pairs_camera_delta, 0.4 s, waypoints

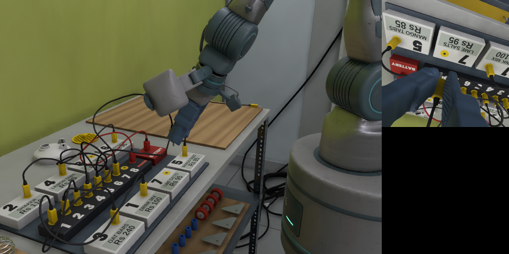R -31 20 763, -42 77 48, -40 32 -86, 10. Base. Camera 1283, 0 -93 -36

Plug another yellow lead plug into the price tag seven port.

position x=+4 y=+30 z=+10 rotation rx=-0.8 ry=+0.5 rz=-1.3 grip=-10 | base forward=+0 left=+0 turn_left=+0.0
